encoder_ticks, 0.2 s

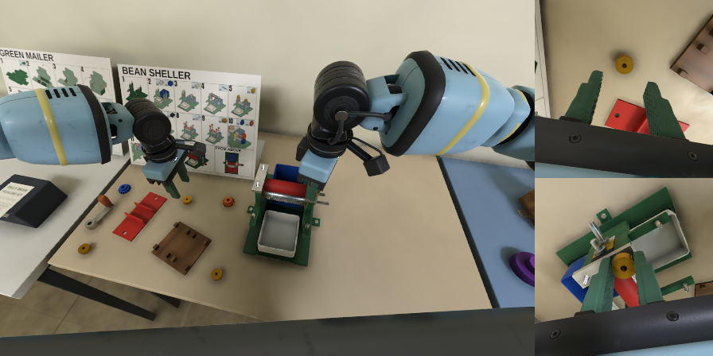R joints 111 33 -86 111 -90 93 -160, 441 -114 978, 0 0 -100, -85 53 0, 22. L joints 118 35 -114 89 95 -69 127, 544 211 877, 1 0 -100, -97 26 -1, 46. Torso joints 440. Base. Head -3 50. Camera 171 -4 1347, 64 -3 -77, -5 -100 0
3315,2424,1065,3312,1026,3105,225,22,3395,2446,748,3059,3131,1265,3494,46,440,0,0,2048,2016,2622

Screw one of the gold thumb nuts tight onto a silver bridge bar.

3310,2424,1062,3312,1021,3102,224,0,3395,2446,748,3058,3132,1265,3494,46,440,0,0,2048,2016,2622
